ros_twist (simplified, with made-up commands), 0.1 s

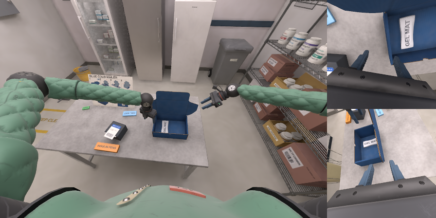R 690 -295 223, 5 71 -70, 100 -9 -2, 45. L 619 103 138, 0 0 -100, -49 -87 0, 70. Base. Head 0 49. Camera 142 -3 812, 65 0 -76, 0 -100 0

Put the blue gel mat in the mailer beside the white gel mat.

right_twist: {linear: {x: 0.000, y: 0.000, z: 0.000}, angular: {x: 0.00, y: 0.00, z: 0.00}}
right_gripper: {position: 0.045}
left_twist: {linear: {x: 0.047, y: 0.278, z: -0.001}, angular: {x: 0.02, y: -0.02, z: -0.96}}
left_gripper: {position: 0.070}
cmd_vel: {linear: {x: 0.000, y: 0.000}, angular: {z: 0.00}}
head: {pan: 0.00, tilt: 0.00}
